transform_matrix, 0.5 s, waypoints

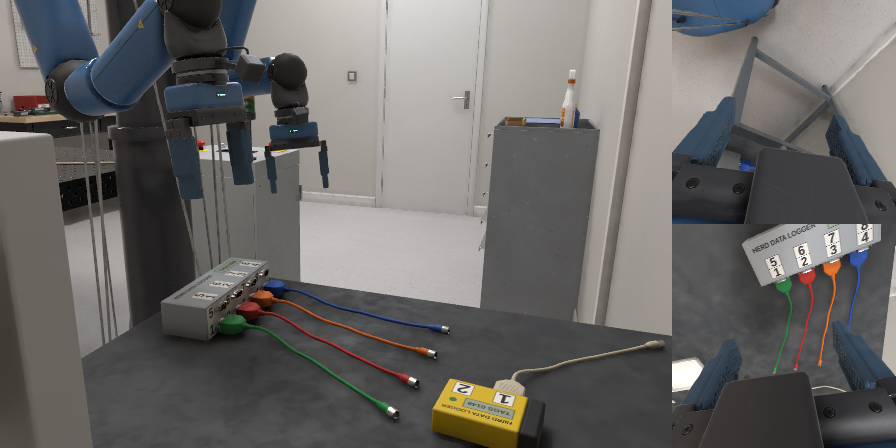R 531 -12 213, 10 8 -99, -59 81 0, 94. L 207 237 132, 17 3 -99, 38 92 10, 94. Base. Camera 1221 -190 346, -86 43 -26, 45 89 1
right matrix: -0.802 -0.589 0.102 0.531 -0.584 0.808 0.077 -0.012 -0.128 0.002 -0.992 0.213; gripper: 0.094
left matrix: -0.910 0.379 0.165 0.207 0.390 0.920 0.034 0.237 -0.139 0.095 -0.986 0.132; gripper: 0.094
base: 0.000 0.000 0.000

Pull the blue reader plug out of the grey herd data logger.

right matrix: -0.758 -0.646 0.089 0.527 -0.640 0.763 0.086 -0.011 -0.124 0.008 -0.992 0.210; gripper: 0.078
left matrix: -0.767 0.608 0.203 0.220 0.625 0.780 0.022 0.233 -0.145 0.144 -0.979 0.131; gripper: 0.054
